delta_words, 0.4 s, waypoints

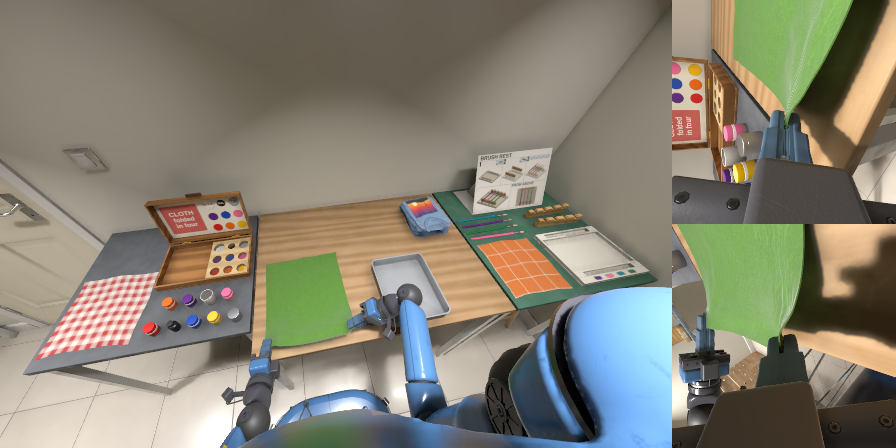R 53 789 263, -75 64 -15, 65 76 -2, 2. L -220 792 201, -15 50 86, 9 87 -49, 2. Base. Camera 845, 0 74 68, 100 0 0

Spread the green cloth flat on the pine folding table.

R right 3 down 17 near 15 tipaway 0 close 2 L right 2 down 16 near 14 tipaway 0 close 2 B500500500
